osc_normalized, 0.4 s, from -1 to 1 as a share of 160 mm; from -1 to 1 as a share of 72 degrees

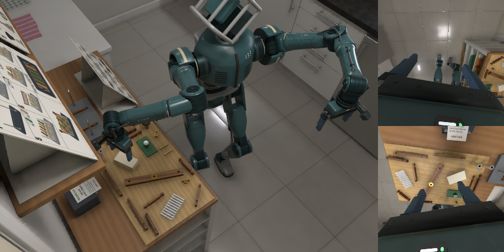R 293 -572 266, 0 -1 -100, -84 -55 0, 79. L 540 209 391, 0 0 -100, 0 -100 0, 110. Base. Camera 1032 -583 1403, -54 22 -81, 37 93 1

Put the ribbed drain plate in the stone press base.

[0.338, 0.255, -0.381, 0.000, 0.001, 0.020, -0.42, 0.000, 0.000, 0.000, 0.000, 0.000, 0.000, -1.00, 0.000, 0.000, 0.000]
